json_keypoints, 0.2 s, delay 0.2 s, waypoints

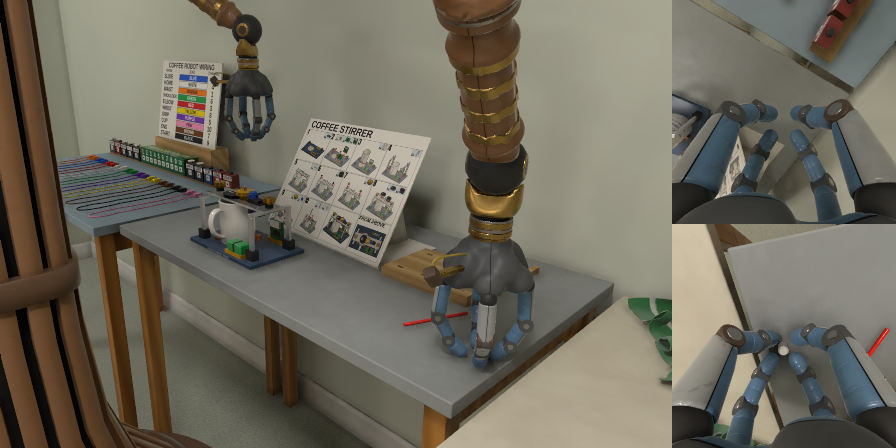R 382 -626 18, 0 0 -100, 81 59 0, 28, tips 0 -24 179, 25 0 179, 0 23 179, -24 0 179. L 637 310 208, 0 1 -100, 28 96 1, 32, tips 0 26 179, 25 0 179, 0 -26 179, -25 0 178. Base. Camera -282 -1000 452, 66 68 -31, 72 -69 1
{"right": {"points": [381.8, -625.5, 138.3, 362.8, -639.6, 18.3, 401.5, -611.6, 18.3], "thumb": [0.0, -24.0, 178.9], "index": [25.4, -0.3, 179.0], "middle": [-0.1, 23.3, 179.1], "ring": [-23.8, -0.3, 179.1]}, "left": {"points": [637.1, 309.2, 327.7, 644.0, 335.0, 207.9, 629.3, 285.4, 207.6], "thumb": [0.0, 25.6, 178.8], "index": [25.2, -0.2, 178.7], "middle": [0.1, -25.7, 178.7], "ring": [-25.4, -0.2, 178.4]}, "base": [0.0, 0.0, 0.000]}

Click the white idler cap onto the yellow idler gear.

{"right": {"points": [381.3, -625.2, 135.9, 368.9, -634.3, 15.9, 393.9, -616.1, 15.9], "thumb": [0.0, -15.7, 179.0], "index": [17.5, -0.3, 179.0], "middle": [0.0, 13.6, 179.2], "ring": [-14.3, -0.3, 179.1]}, "left": {"points": [637.5, 308.9, 327.8, 644.3, 334.7, 208.0, 629.5, 284.9, 207.7], "thumb": [0.0, 25.7, 179.2], "index": [25.6, -0.3, 178.8], "middle": [0.1, -26.1, 178.9], "ring": [-25.7, -0.2, 178.6]}, "base": [0.7, 0.0, 0.000]}
